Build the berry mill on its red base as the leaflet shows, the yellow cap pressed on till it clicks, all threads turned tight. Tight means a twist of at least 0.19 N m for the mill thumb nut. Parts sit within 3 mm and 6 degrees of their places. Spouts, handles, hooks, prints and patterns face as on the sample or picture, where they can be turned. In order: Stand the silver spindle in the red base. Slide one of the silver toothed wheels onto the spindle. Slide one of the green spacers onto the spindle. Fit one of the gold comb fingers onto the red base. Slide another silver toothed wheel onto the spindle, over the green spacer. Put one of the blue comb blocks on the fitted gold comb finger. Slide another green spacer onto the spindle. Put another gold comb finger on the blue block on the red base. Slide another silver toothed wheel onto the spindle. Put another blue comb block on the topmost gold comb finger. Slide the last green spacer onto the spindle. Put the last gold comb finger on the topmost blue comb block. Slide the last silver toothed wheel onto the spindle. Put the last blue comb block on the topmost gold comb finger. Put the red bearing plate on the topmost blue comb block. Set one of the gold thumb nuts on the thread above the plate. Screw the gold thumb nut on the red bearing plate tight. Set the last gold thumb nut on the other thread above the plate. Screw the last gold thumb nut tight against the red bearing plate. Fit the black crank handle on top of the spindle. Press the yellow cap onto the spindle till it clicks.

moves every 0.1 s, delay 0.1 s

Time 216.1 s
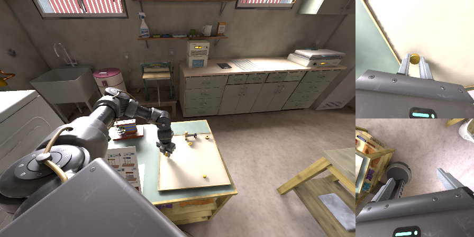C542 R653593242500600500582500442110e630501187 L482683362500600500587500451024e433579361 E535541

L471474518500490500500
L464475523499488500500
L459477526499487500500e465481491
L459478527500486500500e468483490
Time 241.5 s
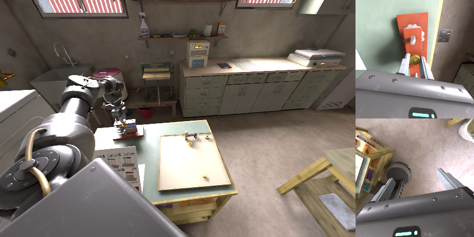C542 R653593242500600500582500442110e631501187 L403657414500600500512500599026e409564356 E535541

L501499499500557500500e501501501
L501499499500557500500
L501499499500556500500e500502501
L501499499500556500500
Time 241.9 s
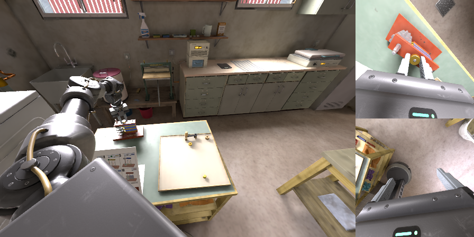C542 R653594242500600500582500442110e631502187 L403658414500600500586500550026e409565356 E535541

L501499499500555500500
L501499499500556500500e501500501
L501499499500556500500
L500499499500556500500e500500501
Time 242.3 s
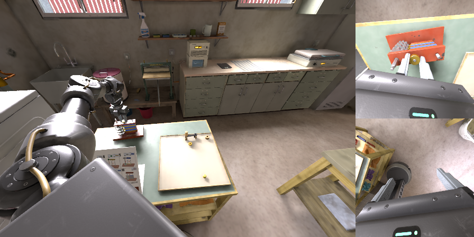C542 R653593242500600500582500442110e631501187 L403657414500600500596499472026e410564356 E535541

L500499499500556500500e501503500
L500499499500556500500
L500499499500557500500
L500499500500557500500
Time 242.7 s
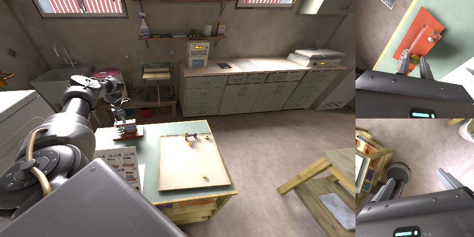C542 R653593242500600500582500442110e631501187 L403657414500600499544499410026e410564356 E535541

L500499500500553500500
L500499500500533500500
L500499500500512500500
hold
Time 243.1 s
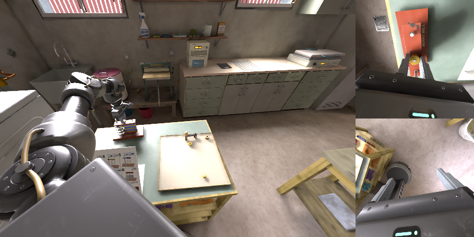C542 R653593242500600500582500442110e631501187 L403657414500600499486499401026e410562357 E535541

hold
L500499500500500500510
hold
hold
hold
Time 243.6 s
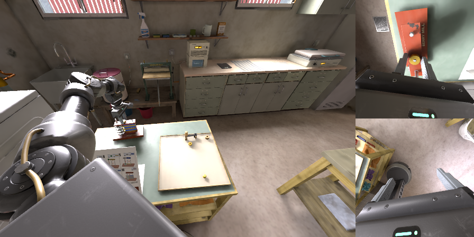C542 R653593242500600500582500442110e631501187 L403657414500600500485499401036e410562357 E535541

L500500500500496500500
L500500500500477500500
L500500500500457500500
L500500500500446500500
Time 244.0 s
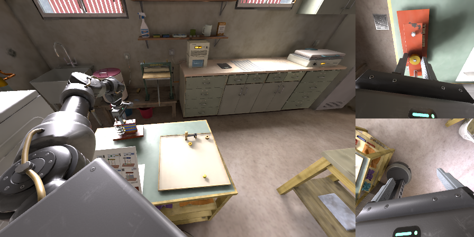C542 R653593242500600500582500442110e631501187 L403657414500600500498500400036e410562357 E535541

L499500500500443500500
L500500499500443500500
L500500499500444500500
L500500500500444500500
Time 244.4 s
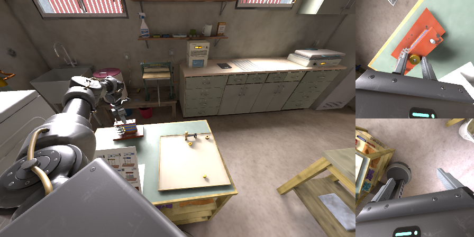C542 R653593242500600500582500442110e631501187 L403657414500600500563499422036e410566356 E535541

L500500500500445500500
L500500500500444500500
L500500500500443500500
L500500500500443500500
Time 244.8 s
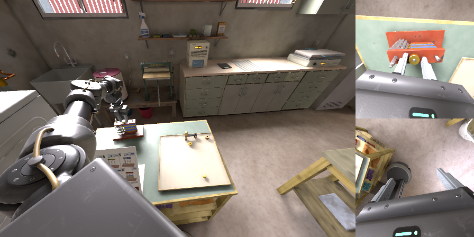C542 R653593242500600500582500442110e631501187 L403657414501600500600499503036e410568356 E535541

L500500500500445500500
L500500500499445500500
L500500499499444500500e503501500
L501500500500444500500
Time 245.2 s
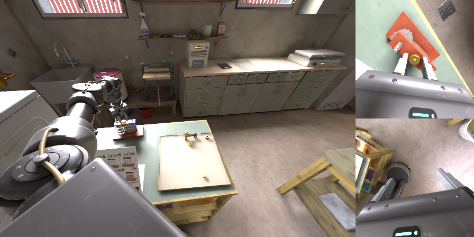C542 R653593242500600500582500442110e631501187 L403657414500600500566500575036e412571357 E535541

L500499499500444500500e495498498
L500500499500444500500
L500500500500444500500e500500500
L500500500500443500500e499499500
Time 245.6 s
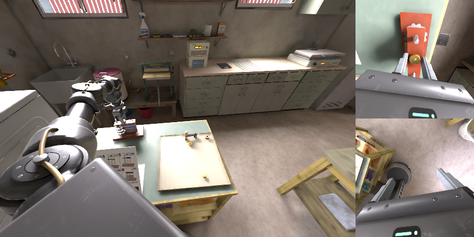C542 R653593242500600500582500442110e631501187 L403657414500600500490500599036e411571356 E535541

L501499500500443500500
L500500500500444500500e500499501
L500500500500444500500
L500499500500444500500e501498501
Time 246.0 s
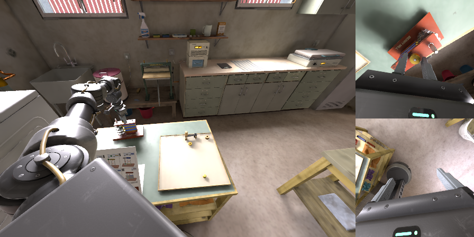C542 R653593242500600500582500442110e630501187 L403657414500600501426500568036e411571356 E535541

L500500499500443500500
L500500500500443500500e501499500
L500501499500444500500
L500499500500444500500e502500499
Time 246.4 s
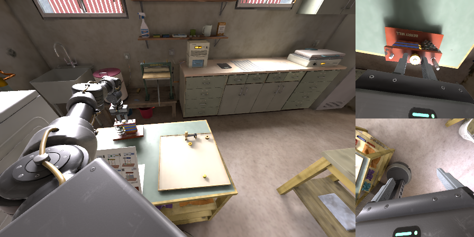C542 R653593242500600500582500442110e631501187 L403657414499600500402499482036e412571357 E535541

L499500499500447500500
L500500500500467499500
L500500500500487500500
hold
